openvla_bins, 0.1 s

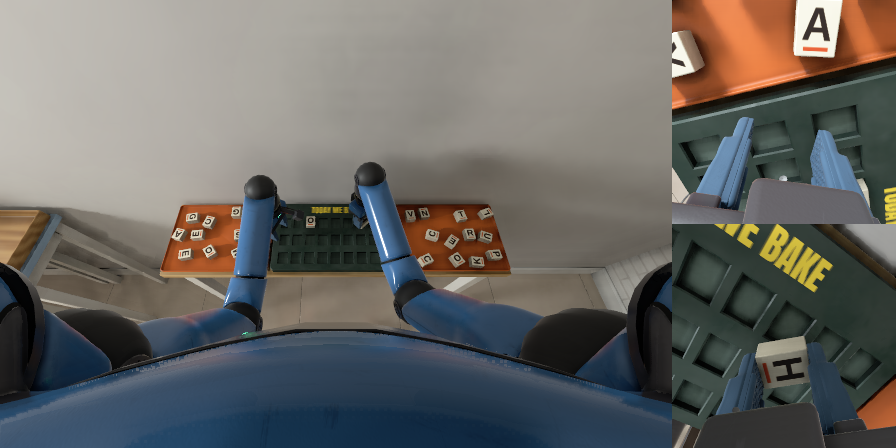R 88 -15 860, 1 47 88, 72 -62 32, 37. L -187 19 855, 1 47 88, 41 -80 43, 48. Base. Head 0 62. Camera 821, 0 -47 -88

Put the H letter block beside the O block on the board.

103 127 129 128 117 108 3 113 134 125 128 135 143 130 128 128 128 128 128
